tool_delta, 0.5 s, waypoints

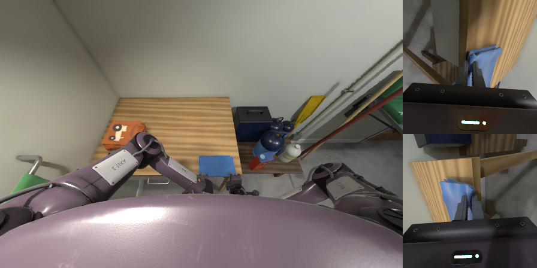R 168 775 205, -1 67 74, 0 74 -67, 8. L 10 776 204, 0 67 74, 0 -74 67, 7. Base. Head 0 58. Camera 1237, 0 85 53, 100 0 0

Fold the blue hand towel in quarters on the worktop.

R501503500501501499512 L500497500500500500513 B500500500
